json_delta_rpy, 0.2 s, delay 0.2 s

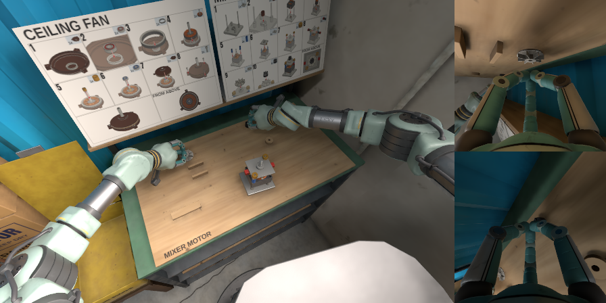R 744 -89 69, 69 24 -68, -64 -22 -73, 0, tips 0 -9 146, 8 2 146, -6 4 145. L 653 209 63, 56 -49 -67, 31 87 -38, 0, tips 0 8 146, 6 -5 146, -8 -3 146. Base. Camera 186 145 683, 56 -13 -82, -24 -97 -1

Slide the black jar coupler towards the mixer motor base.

{"right": {"position": {"x": 3.6, "y": 1.2, "z": -5.1}}, "left": {"position": {"x": 2.9, "y": -2.8, "z": -4.3}}}
